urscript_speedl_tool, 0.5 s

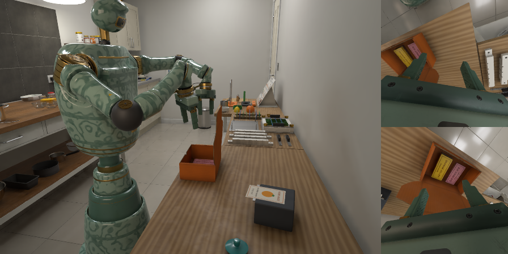R -8 257 940, 12 98 18, -48 -10 87, 73. L 74 287 1248, -1 98 -20, 74 14 65, 73. Base. Camera 500, -1 28 96, 100 3 0

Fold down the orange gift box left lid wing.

speedl(in_tool([-0.157, 0.046, -0.093, -0.31, -0.28, -1.08]), a=5) # right
rq_move(85) # right
speedl(in_tool([-0.141, -0.005, -0.047, 0.29, -0.29, 1.17]), a=5) # left
rq_move(85) # left
set_base([0.000, 0.000, 0.000])
